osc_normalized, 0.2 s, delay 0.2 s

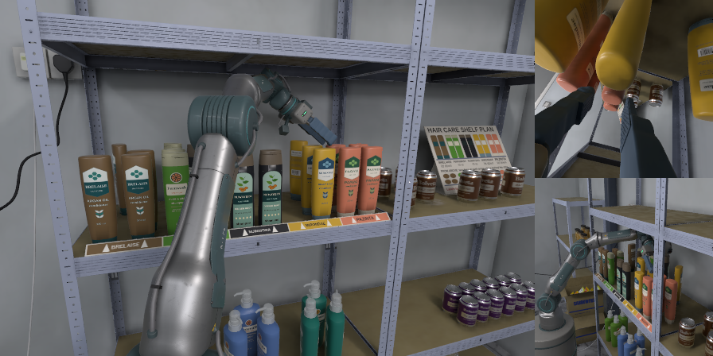R 555 -472 1248, 0 -77 -63, 100 1 -1, 46. Base. Camera -298 -29 1333, 93 -28 -22, -29 -96 1

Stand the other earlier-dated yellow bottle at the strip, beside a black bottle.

[0.040, 0.242, 0.018, -0.013, 0.000, -0.013, -0.23, 0.000, 0.000, 0.000]
